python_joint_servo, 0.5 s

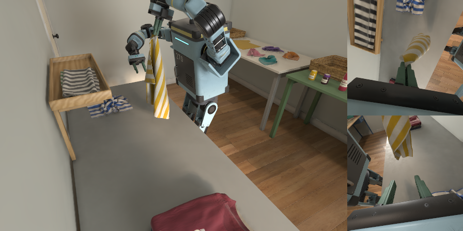R joints 89 75 -93 127 127 -44 -60, 323 -170 1073, -2 82 -58, 100 2 -1, 49. L joints 143 35 -82 109 119 -104 -10, 321 133 1380, 33 0 -94, -94 0 -33, 2. Torso joints 516. Base. Camera 715 1145 1611, -36 -75 -56, -90 44 0
right.servo_j([1.561, 1.306, -1.628, 2.224, 2.220, -0.772, -1.051])
right.gripper.move(0.049)
left.servo_j([2.504, 0.612, -1.425, 1.911, 2.070, -1.811, -0.181])
left.gripper.move(0.002)
torso.move(0.516)
base.move(0.000, 0.000, 0.000)

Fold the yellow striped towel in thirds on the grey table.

left.gripper.move(0.000)
